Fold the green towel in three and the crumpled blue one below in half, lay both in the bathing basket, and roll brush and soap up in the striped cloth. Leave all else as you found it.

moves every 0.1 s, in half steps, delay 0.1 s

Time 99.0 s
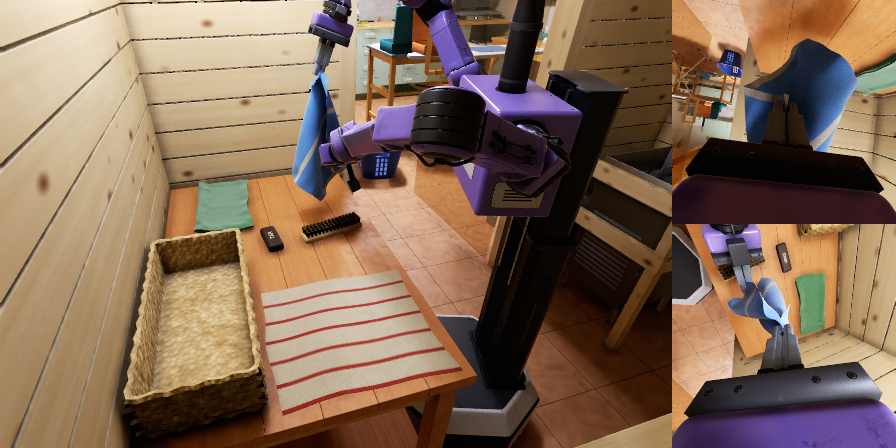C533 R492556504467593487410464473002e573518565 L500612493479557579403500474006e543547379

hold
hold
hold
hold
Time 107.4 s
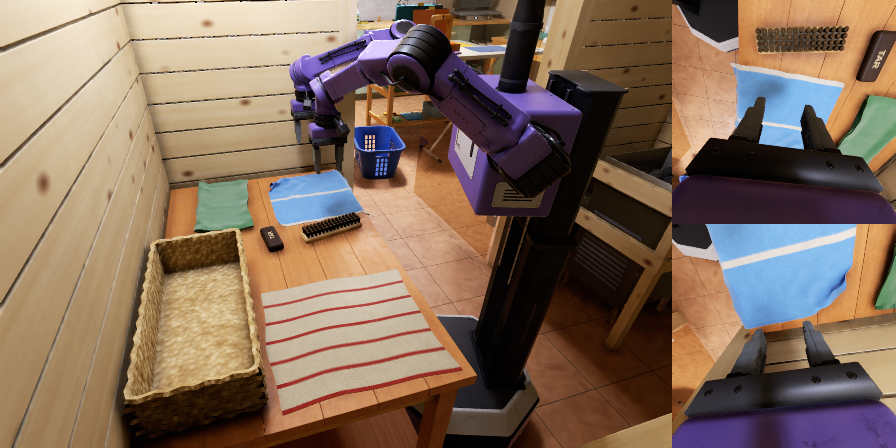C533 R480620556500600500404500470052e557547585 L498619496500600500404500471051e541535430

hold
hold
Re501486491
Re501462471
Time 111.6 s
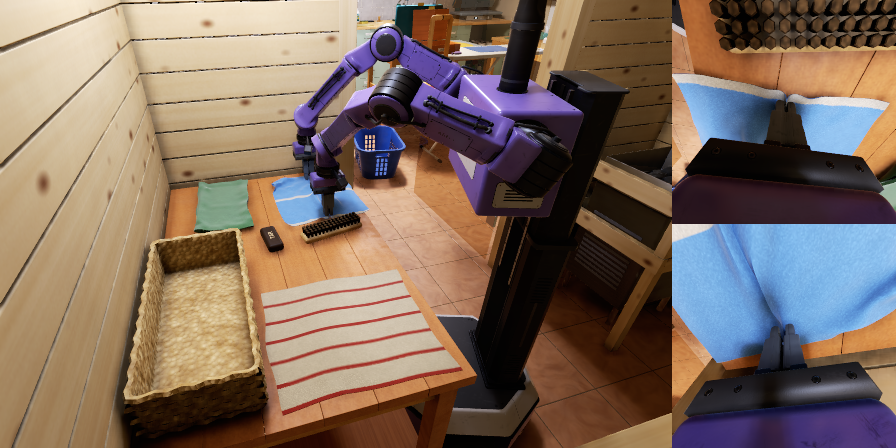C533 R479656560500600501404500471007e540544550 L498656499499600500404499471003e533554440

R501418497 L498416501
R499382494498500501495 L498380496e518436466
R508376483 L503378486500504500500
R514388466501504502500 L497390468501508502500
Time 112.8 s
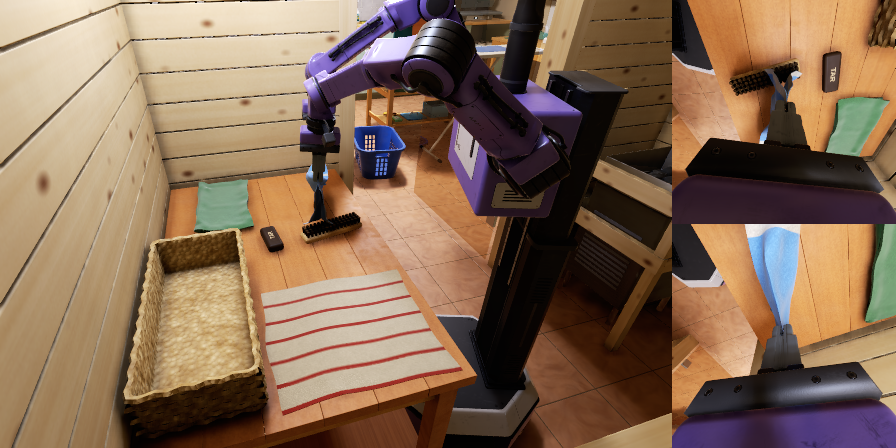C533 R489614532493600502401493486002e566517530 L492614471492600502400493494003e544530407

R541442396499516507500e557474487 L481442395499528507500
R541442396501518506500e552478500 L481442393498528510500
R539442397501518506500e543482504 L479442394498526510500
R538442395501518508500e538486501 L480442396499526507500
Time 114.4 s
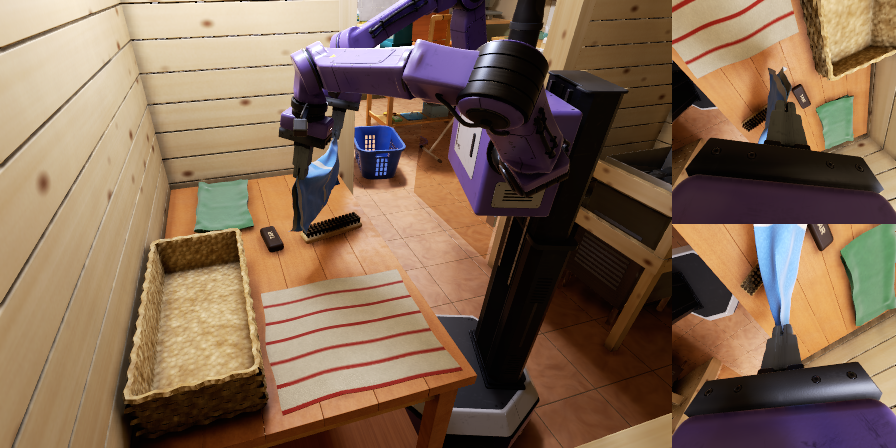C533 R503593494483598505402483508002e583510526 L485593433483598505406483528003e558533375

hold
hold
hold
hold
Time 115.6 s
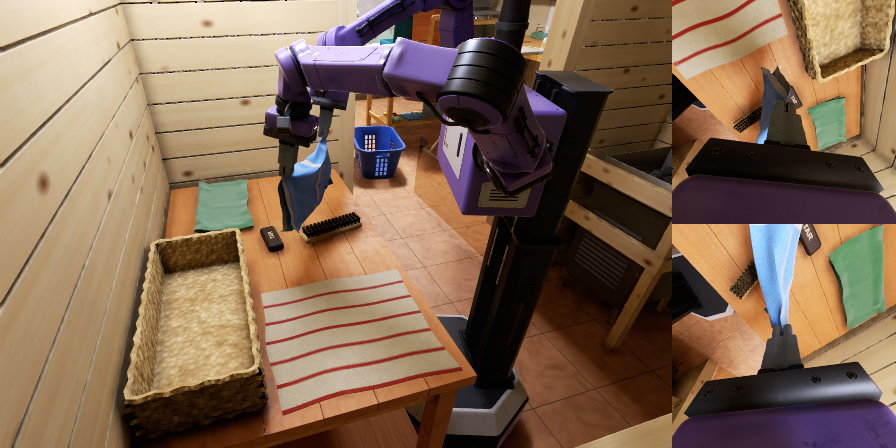C533 R492592493483598505402482507002e574510526 L475592433483598505405482527003e549533375

R496502502499500498500 B559500504
B557500505
B551500505
B541500504
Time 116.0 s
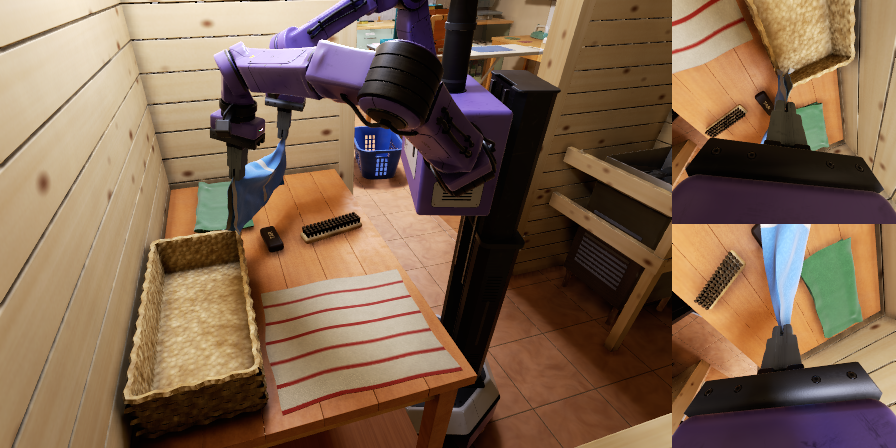C533 R469593493484599504402484506002e548510527 L452593432483599505405483526003e526533376

B528500502
B513500501
B504500506
B502500517
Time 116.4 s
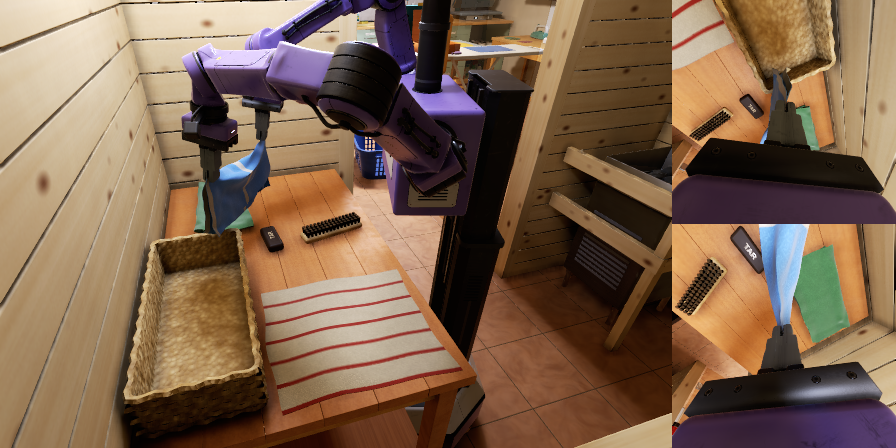C533 R455593492484599504401484505002e535510527 L439593431484599504405483525003e514533375

R504498498 B504500532
R496502495 L496504495 B507500546
L495504493 B509500557
B510501565
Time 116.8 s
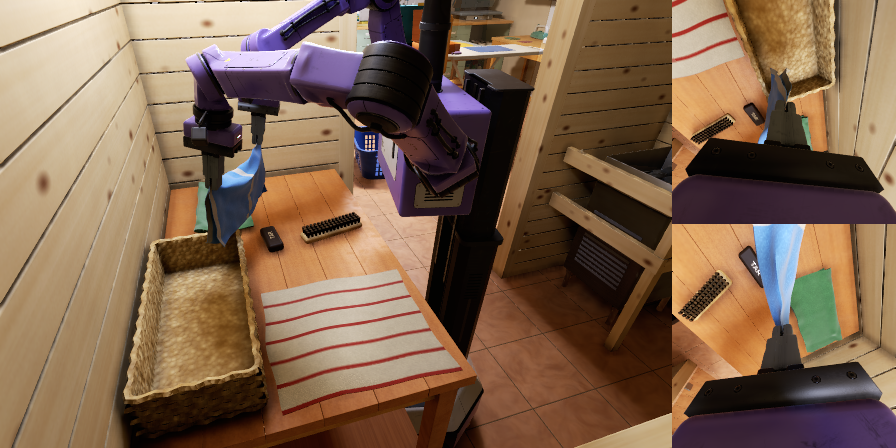C533 R454593482483599503401483497002e529510523 L443592421483598503403482517003e521533371

L504498498 B511501571
R504498498 B511501574
L502500499500498500500 B511501574
B511501571
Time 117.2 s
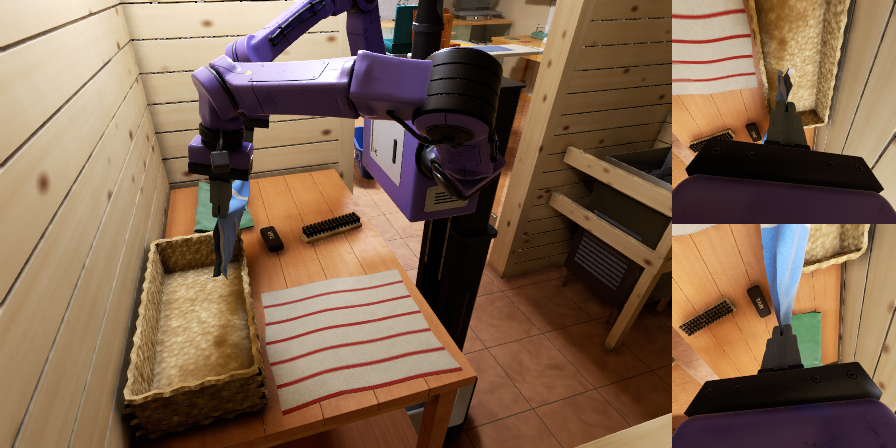C533 R451593454483599499405483474002e516510513 L455592391482598499402482494003e540533362

R500500500500498500500 L500500500 B510501565
B509501556
R502498504 B507500546
L499498503 B505500533
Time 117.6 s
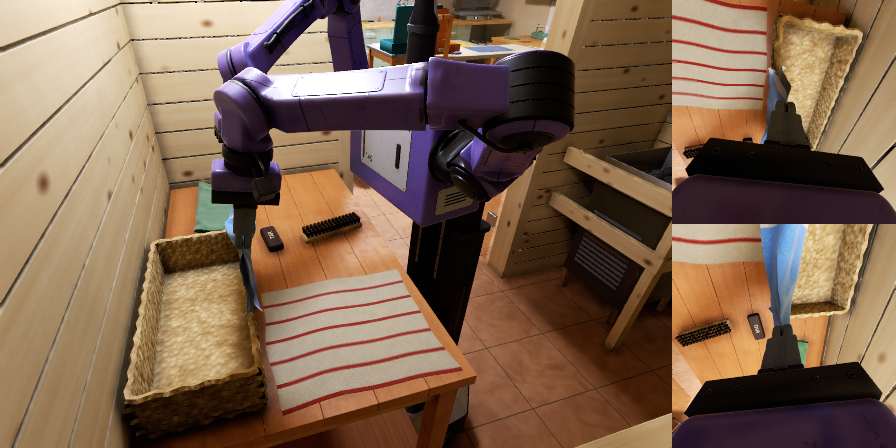C533 R453593431484599496412484456002e506510501 L469593370483598496405483475003e559533358

L497498503 B503500520
R497500503
R497500503 L497500503
hold
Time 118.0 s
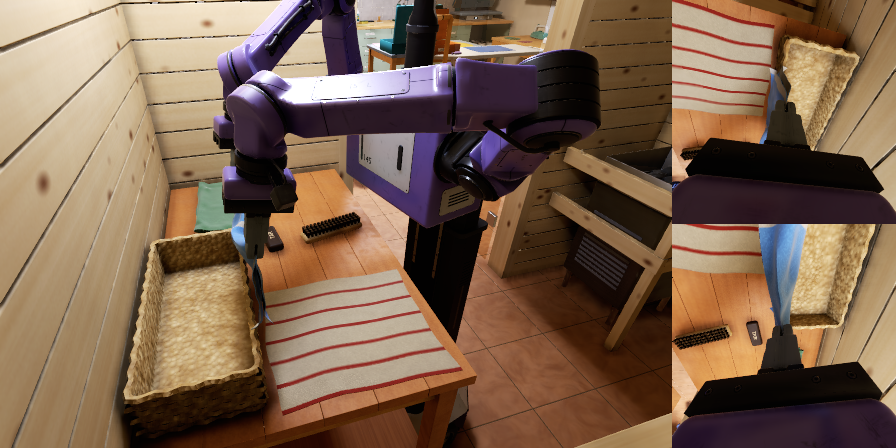C533 R455593425484599495414483451002e503510497 L473592365483598495406483470003e565533358

hold
hold
hold
hold
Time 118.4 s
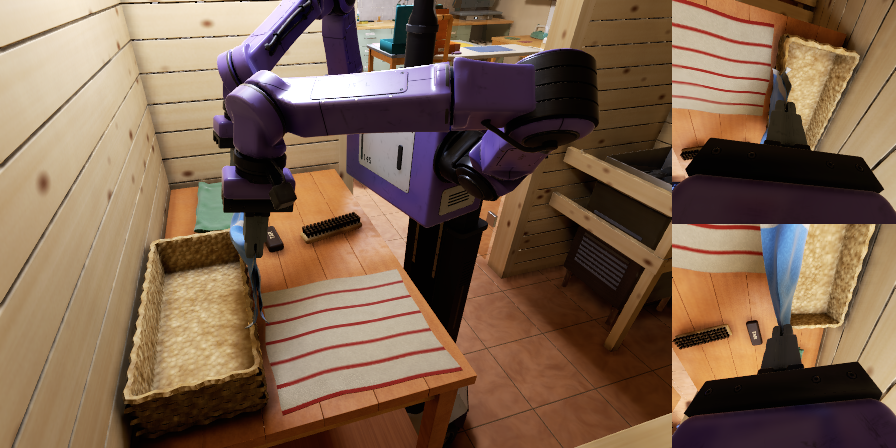C533 R454593426484599495414483452002e503510497 L473593365483598495406483470003e565533358

hold
hold
hold
hold
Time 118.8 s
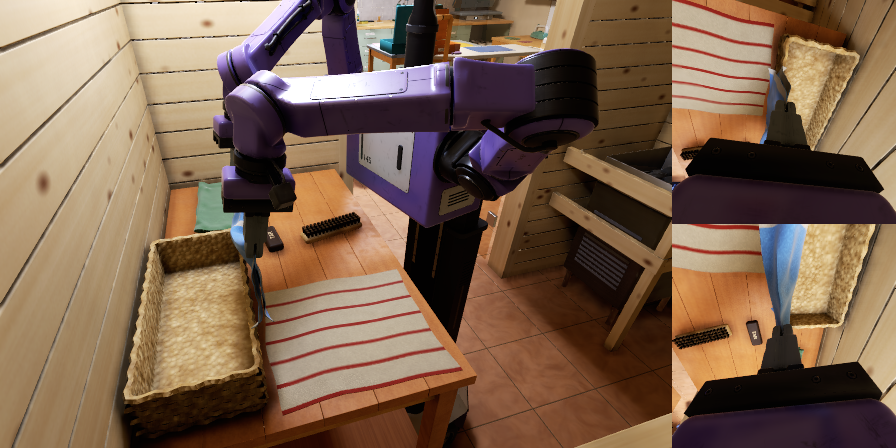C533 R454593426484599495414483452002e503510497 L473593366483598495406483470003e565533358

hold
hold
hold
hold
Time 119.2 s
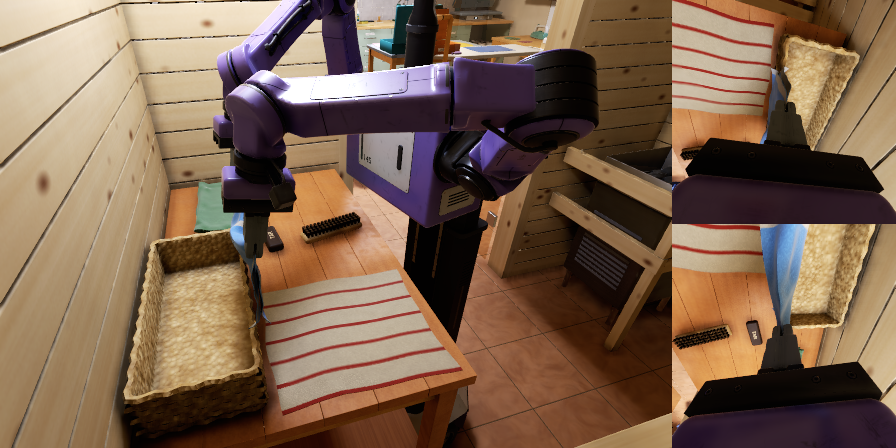C533 R454593426484599495414483452002e503510497 L473593366483598495406483470003e565533358

hold
R495502498 L495500498
R461508484499500503500 L462508481499500503500
R427516470498500505500 L429518465498500505500
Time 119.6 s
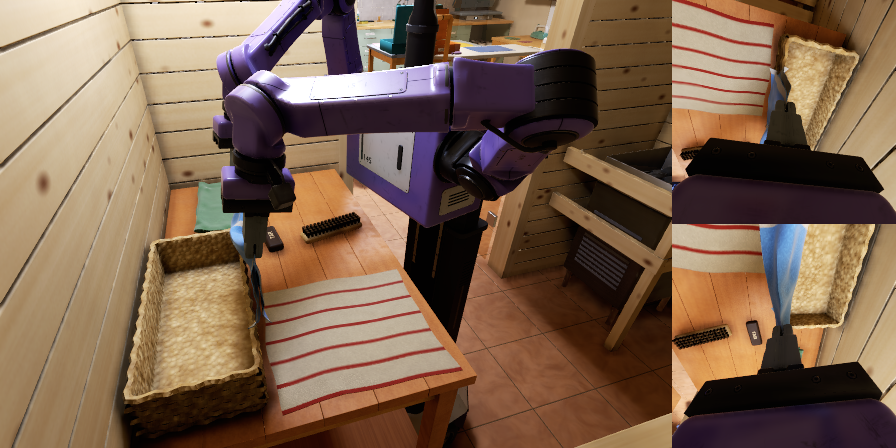C533 R454593426484599495414483452002e502510497 L473593365483598495406483470003e565533358

R416534466499500507500 L417538459499502507500
R430554473498500510500e457526464 L431554466497502508500
R466576486497500512500e468520475 L467576479496500510500
R498590496495500513500e487516475 L498590494495500513500
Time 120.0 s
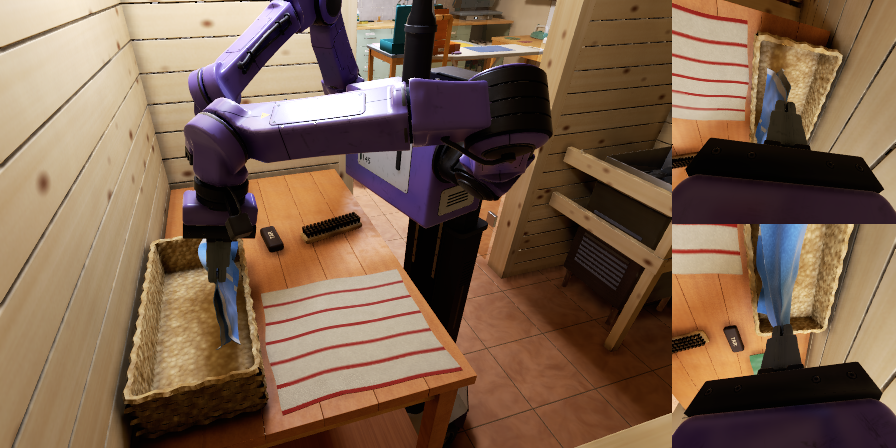C533 R439601420480598494415479452002e495515489 L458600358480598494406479471003e554536358

R514600503495500513500e499516472 L512600503497500514500
R512600502497500512500e497520467 L510602502497500512500
R490596496496500510500e485528461 L490596496498500510500
R467586490497500508500e470536461 L466586491497500508500
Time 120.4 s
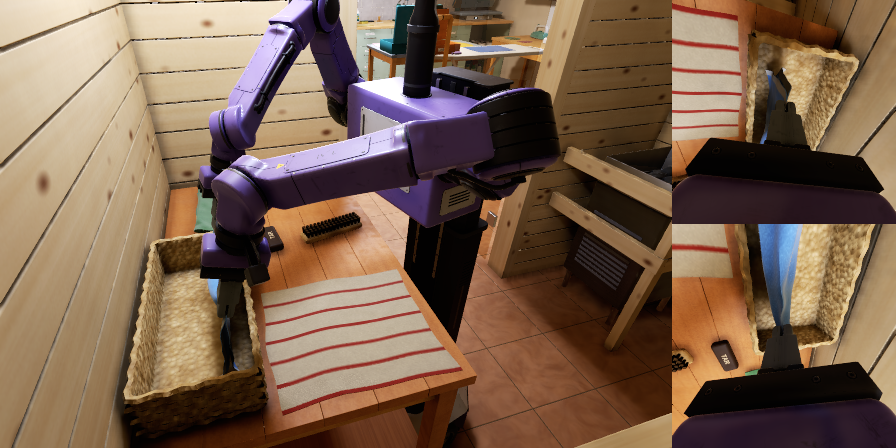C533 R441619420472596492417472453002e492518484 L460619358472596491409471472003e555542354

R449578487496500506500e454544463 L449578487499500507500
R441574484498500505500e443552468 L441574484499500507500
R436572482498500505500e442558470 L438570481
R436572482498500505500e448562470 L435568480498500505500
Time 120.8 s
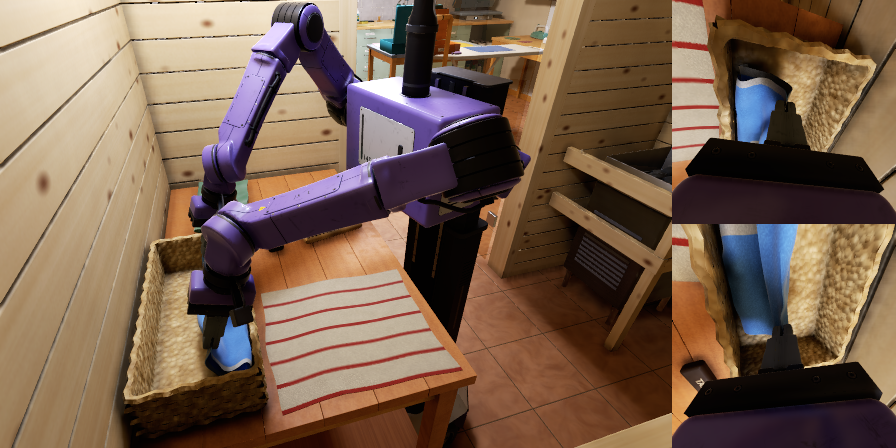C533 R433632417469595491417468453002e484526477 L452632356469595491410468472003e546549354

R440568482498500505500e457560470 L438566481498500505500
R443562483498500505500 L443562483498500505500
R450554484 L448554485
R456546488499500503528 L456546488499500503528
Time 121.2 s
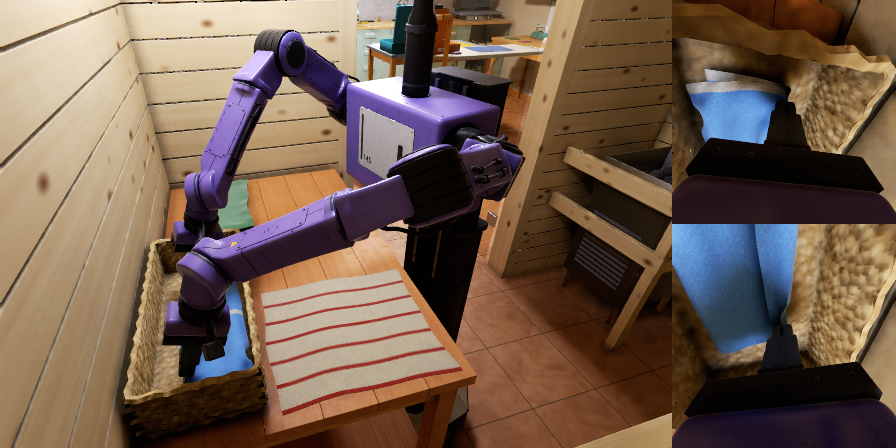C533 R420647414467594490418466454002e475538471 L439647352467594490410465473003e535559356

R471528493 L473528492
R488504497498500501518 L488504497498500501524
R500466500500500496500 L500462500500500496500e502492499
R505432502502500490505 L503428501502500490505
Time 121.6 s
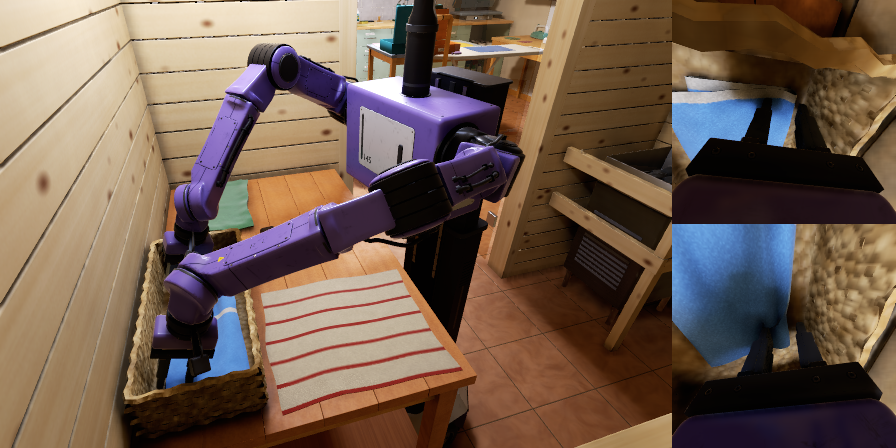C533 R415651412466594490418466454034e471545469 L434651351467594490410465473035e529565359

R505404502505500487500 L505402502505500487500
R508398503505500485505 L508398503505500485505
R508398503504500483500e488468544 L508398503505500485500
R507406501505500485500e488476538 L505406502505500485500
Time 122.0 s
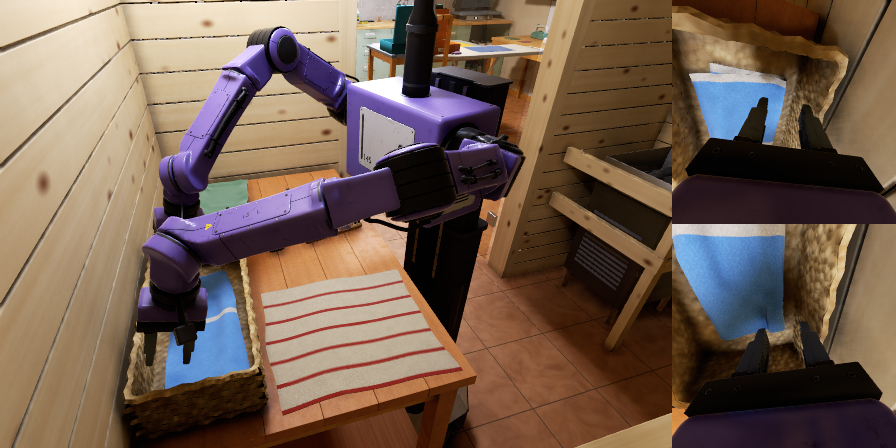C533 R416636412473596492416472453044e470538476 L435636351473596492408472472044e530560360

R503436501504498490500e492486523 L503438503504500490500
Re497496508 L501472502
R502494499501500497500
hold
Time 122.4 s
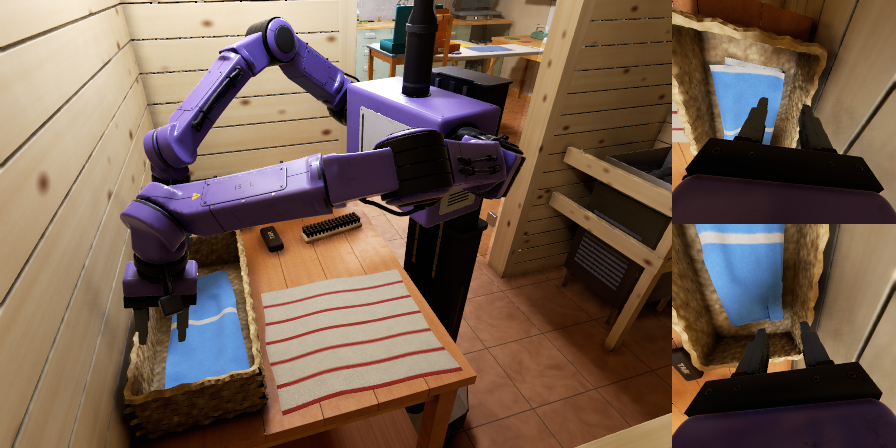C533 R417623413480598494415479452044e468534481 L436623351480598494407479471044e529556362

hold
hold
hold
R502498499 L504500498
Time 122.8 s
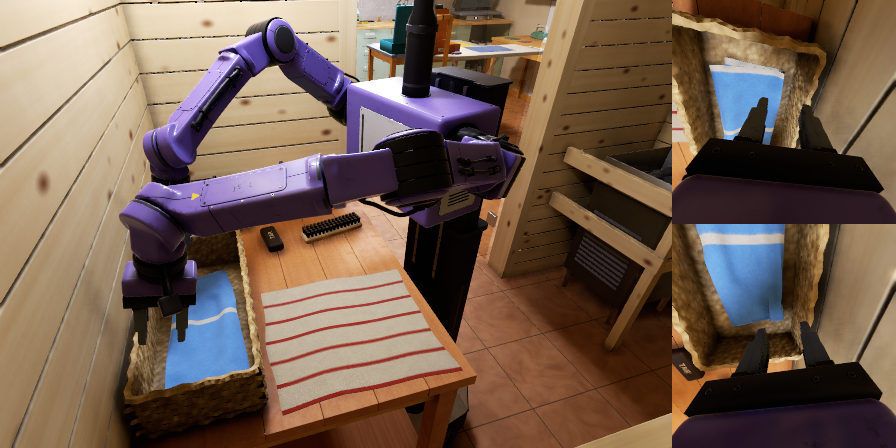C533 R417623413480598494414480452044e468535481 L436623351480598494407479471044e529556362

L504500498
hold
hold
hold
R503500507502478499500 L509500522504476498500
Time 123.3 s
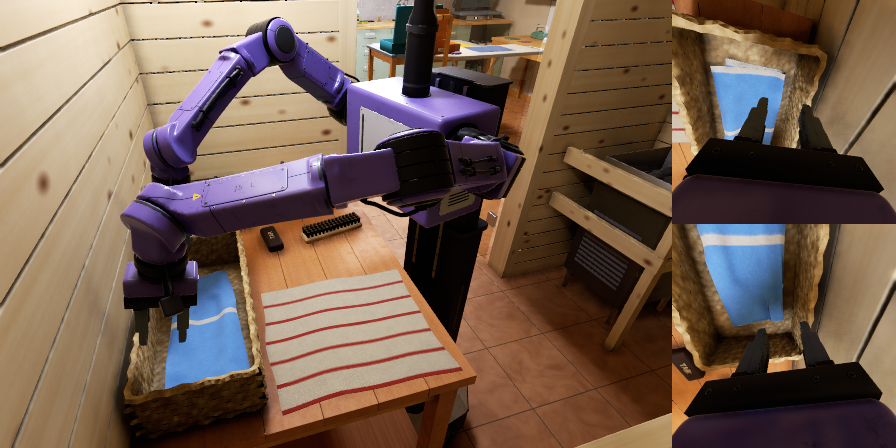C533 R417623413480598494415480452044e469535481 L436623351480598494407479471044e530555362

R505500513506456498503 L520500542506450498503
R508500518507442497500 L526500556507436497500e506462515
R509500520507440497500 L527498558507432497500e503464518
R509500520507440497500 L527500558510432498500
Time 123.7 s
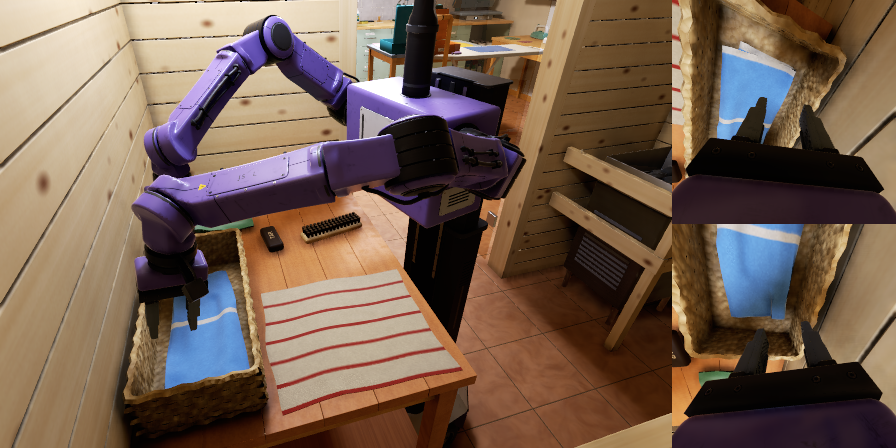C533 R418623414483598493427482433047e466534484 L439623357483598492417481448047e531551364

R508502518507438497504 L526500556510432498504
R508502518507438497500 L528502556509434496500
R507500521507440497500e471512534 L526500556507432497500
R507500521507442497500e473514533 L527500558507432497500
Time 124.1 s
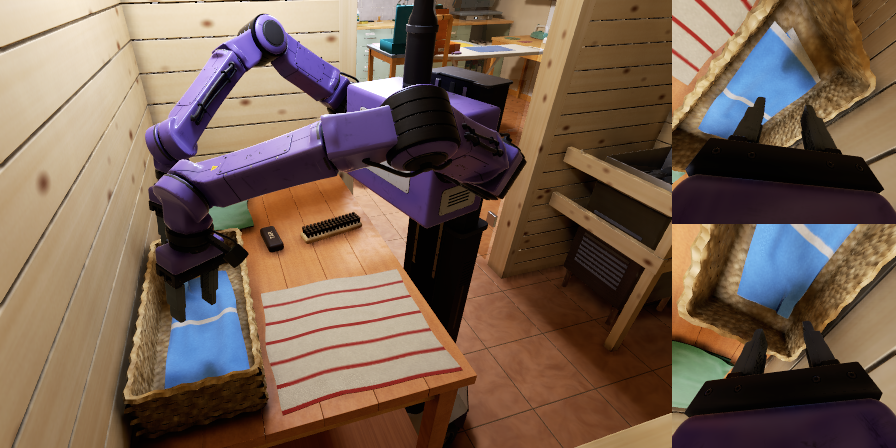C533 R420623418488599492460487409051e462535491 L444623368488599491448486416051e531543368

R507500521507440497503e474514531 L527500558509432496503
R509502520507440497500e479514526 L527500558509434496500
R508500518507440497500e480514526 L526502556509434496500
R509502520507440497500e482516523 L527500558508434499500
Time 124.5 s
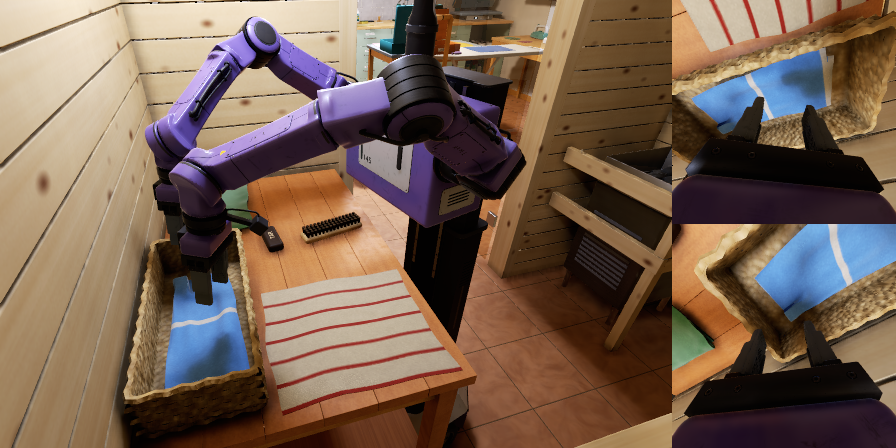C533 R421623421492599492493492401054e457537497 L448624378493599492484491402054e530537375

R507500521507440497504e483514520 L527500558508432499504
R507500521507440497500e484514520 L527500558510432498500
R509500520507440497500e484514518 L527500558509432496500
R509502520507440497500e485516517 L525500559509434496500
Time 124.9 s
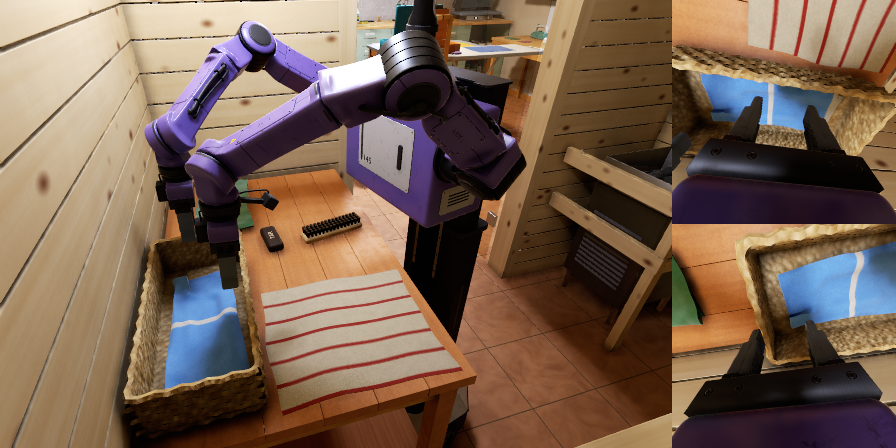C533 R422623426497600495537497407058e453540501 L454624390497600495533497406059e530531383

R506500519508444499500e487514514 L523500555507438497500
R504500514506464498500e492510508 L516500537506458498500
R501500506502484499500
R500500500
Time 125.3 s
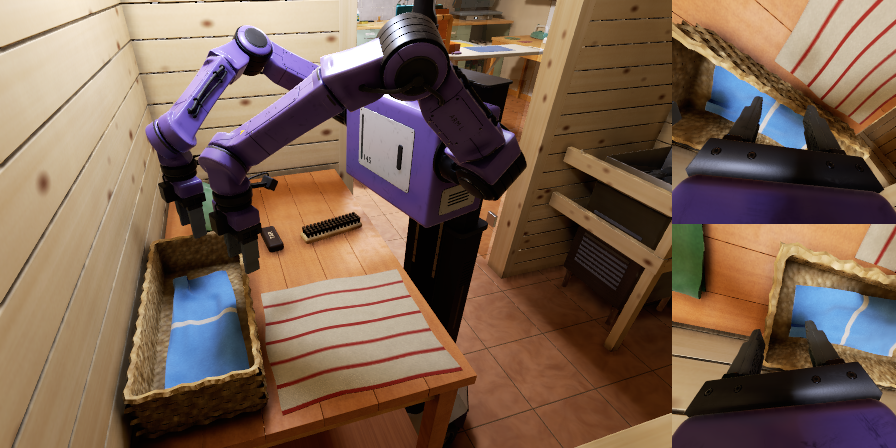C533 R424624429500600500567500426058e451542504 L458624400500600499567499426058e530527390

hold
hold
L501500502
hold
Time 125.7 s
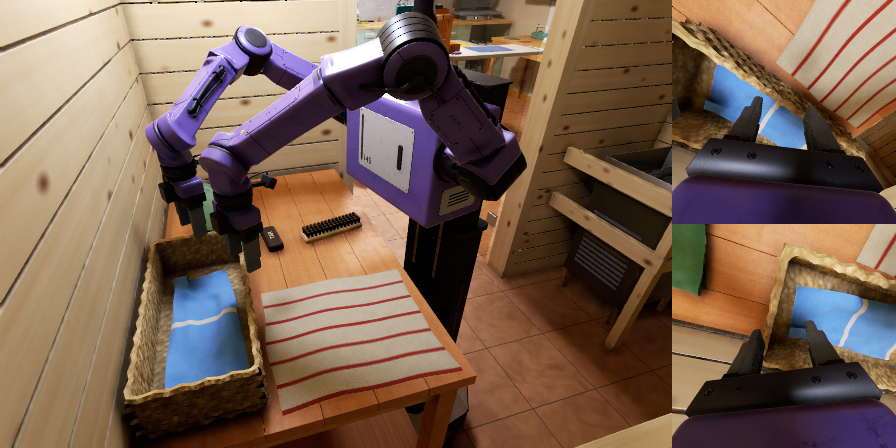C533 R424624429500600500568500427058e451542505 L459624400500600500568500427058e530527390

hold
hold
hold
Re517480484 L501500502
R502500499e536458467
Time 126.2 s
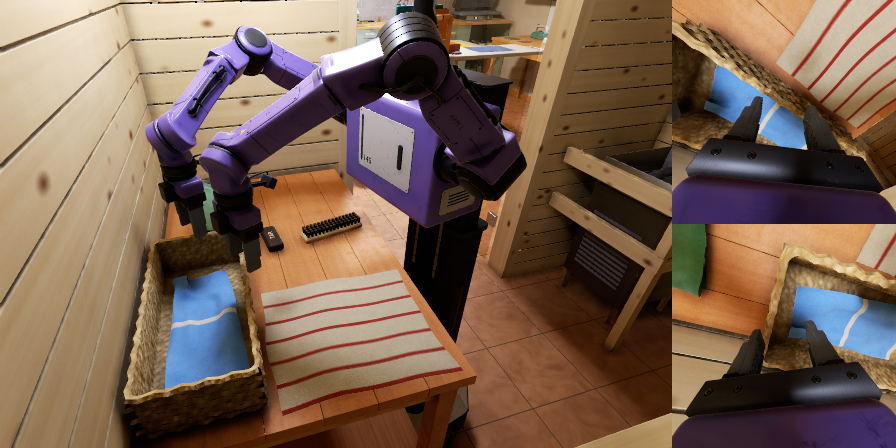C533 R424624429500600499568500427058e451542505 L459624400500600500568500427058e530527390

R502500499e550448455
Re553452451
R500500500502500499500e556460448
Re557468445
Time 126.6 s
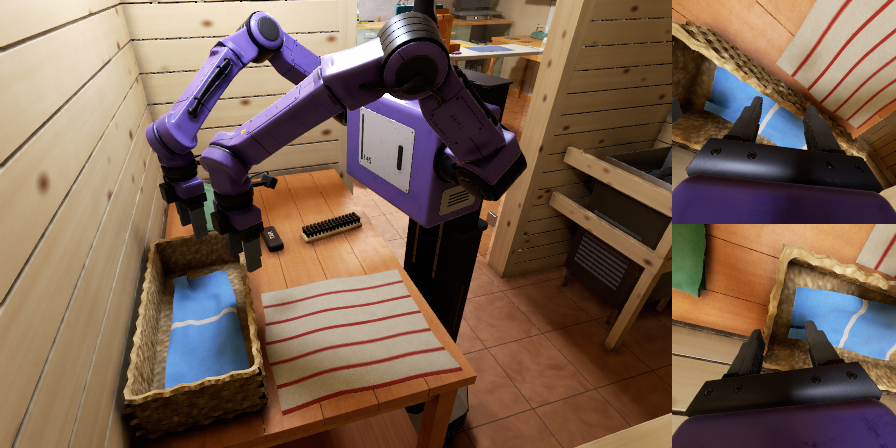C533 R424624429500600500568500427058e459534497 L459624400500600500568500427058e530527391

Re557474445
R498498501e547482458
Re527490478
hold
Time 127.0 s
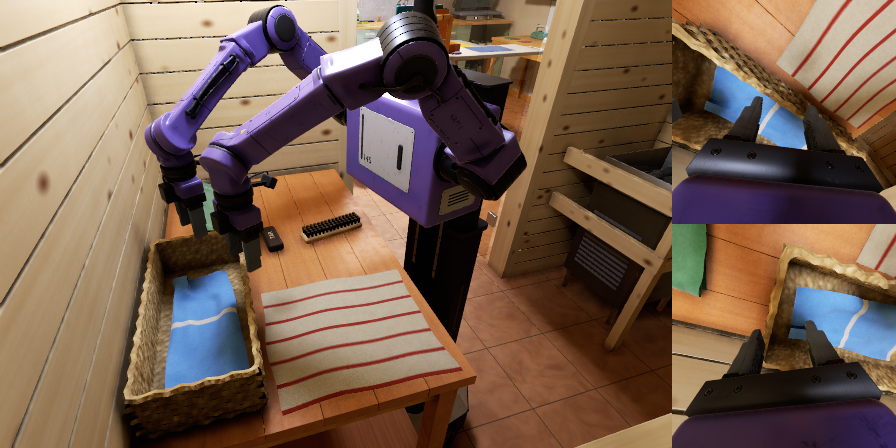C533 R424624429500600500568500427058e469529487 L459624400500600500568500427058e530527391

hold
hold
hold
R502500499 B500500498
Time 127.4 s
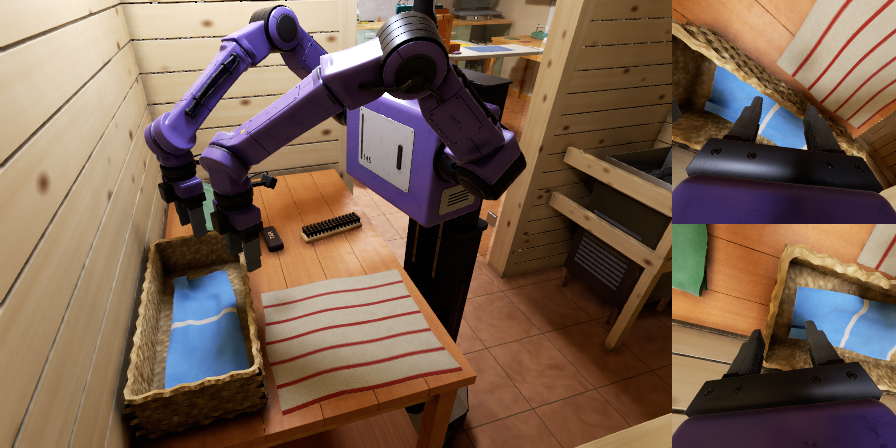C533 R424624429500600500568500427058e470529486 L459624401500600500568500427058e530527391

B500500490
L500500500 B500500478
R499500503 L499500503 B500500465
R498500505498500501500 B500500454
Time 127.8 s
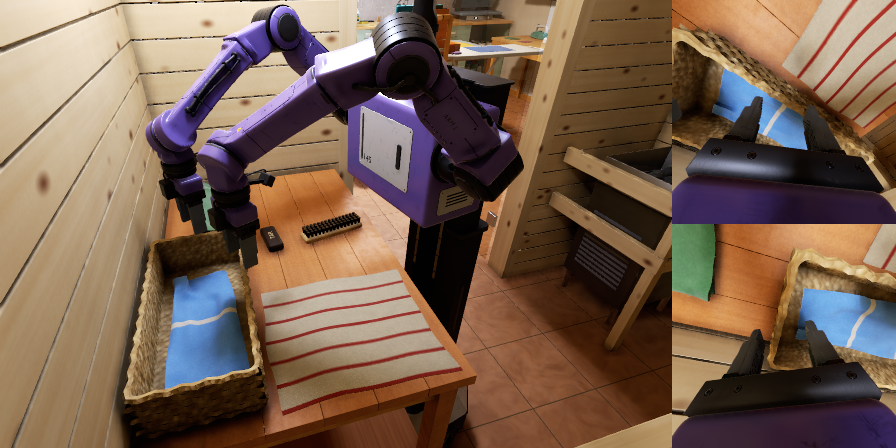C533 R422624435500600500565500424058e471529489 L456624405500600500565500424058e528527391

B500500444
L499500503 B500500437
B500500430
R501500502 B500500425
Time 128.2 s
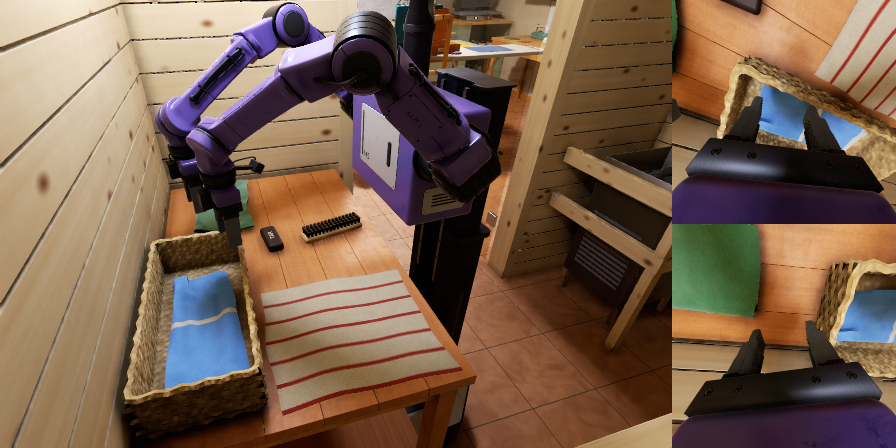C533 R417624456500600500553500415058e474528503 L446624421500600500553500415058e515527398

B500500423
L501498502 B500500423
B500500424
B500500427
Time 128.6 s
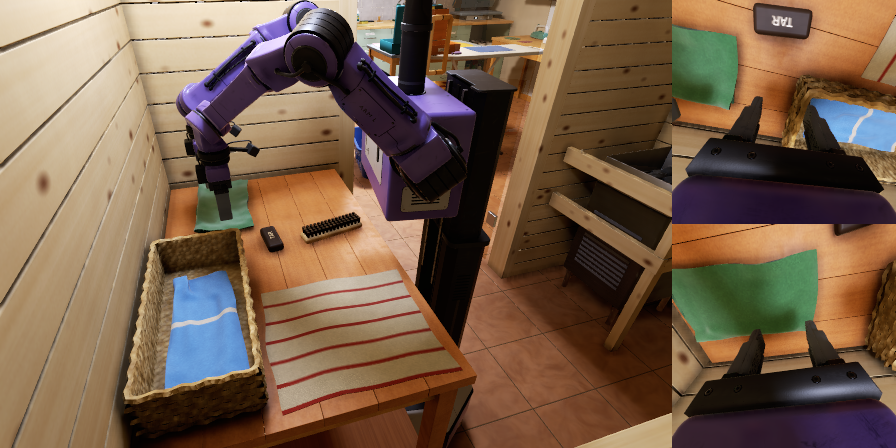C533 R417624493500600500530500404058e483528522 L436624452500600500529500404058e498527410

B500500433
B500500440
B500500449
B500500460
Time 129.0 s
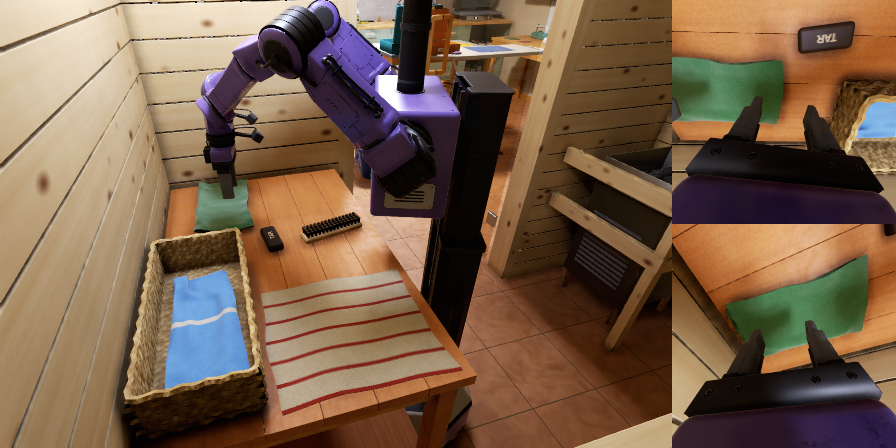C533 R424624521500600500510500401058e494528537 L434624476500600500510500401058e486527424

R498498496 L501500497 B500500472
B500500484
R499500494 L499500494
R500500496 L498500496
